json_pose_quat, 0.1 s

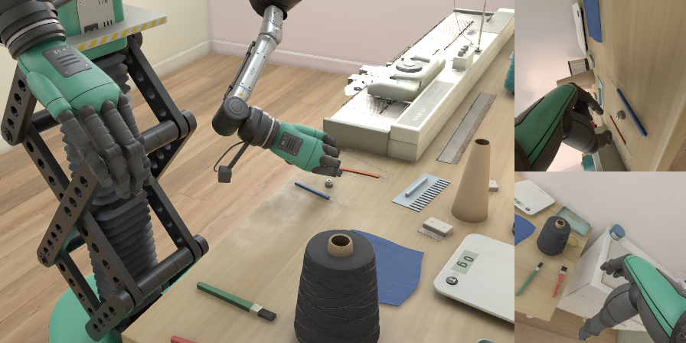R 421 -308 287, 0 0 -100, 100 0 0, 96, tips 15 -12 123, 21 106 124, 4 106 125, -13 107 122, -28 104 102. L 412 189 44, 14 81 -58, -99 17 0, 17, tips 15 -24 124, 15 -69 125, 7 -43 74, -10 -40 66, -22 -39 59. Camera 897 -634 586, -54 68 -50, 79 61 -4
{"right": {"position": [0.421, -0.308, 0.287], "rotation": [0.000, -0.707, -0.707, 0.000], "gripper": 0.096, "thumb": [0.015, -0.012, 0.123], "index": [0.021, 0.106, 0.124], "middle": [0.004, 0.106, 0.125], "ring": [-0.013, 0.107, 0.122], "little": [-0.028, 0.104, 0.102]}, "left": {"position": [0.412, 0.189, 0.044], "rotation": [0.351, -0.571, 0.679, 0.298], "gripper": 0.017, "thumb": [0.015, -0.024, 0.124], "index": [0.015, -0.069, 0.125], "middle": [0.007, -0.043, 0.074], "ring": [-0.010, -0.040, 0.066], "little": [-0.022, -0.039, 0.059]}}

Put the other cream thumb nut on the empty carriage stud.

{"left": {"position": [0.413, 0.184, 0.040], "rotation": [0.354, -0.569, 0.681, 0.295], "index": [0.015, -0.070, 0.125], "middle": [0.006, -0.044, 0.074], "little": [-0.021, -0.039, 0.059]}}
